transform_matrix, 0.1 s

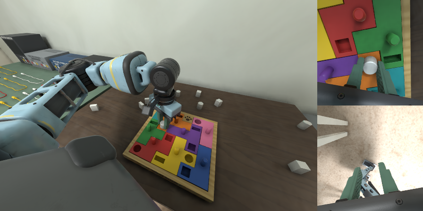R 169 -505 110, 1 1 -100, -79 -62 -1, 33. L 444 217 45, 0 0 -100, 15 99 0, 24. Base. Head 40 40. Camera 221 54 375, 58 49 -65, 64 -77 0
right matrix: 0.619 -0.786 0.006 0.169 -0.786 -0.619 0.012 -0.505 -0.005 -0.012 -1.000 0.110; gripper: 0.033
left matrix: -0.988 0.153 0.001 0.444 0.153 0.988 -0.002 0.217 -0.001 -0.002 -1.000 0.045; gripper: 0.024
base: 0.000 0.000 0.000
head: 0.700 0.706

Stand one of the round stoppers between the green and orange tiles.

right matrix: 0.619 -0.786 0.006 0.169 -0.786 -0.619 0.012 -0.505 -0.006 -0.012 -1.000 0.110
left matrix: -0.988 0.153 0.000 0.444 0.153 0.988 -0.003 0.217 -0.001 -0.003 -1.000 0.044; gripper: 0.037
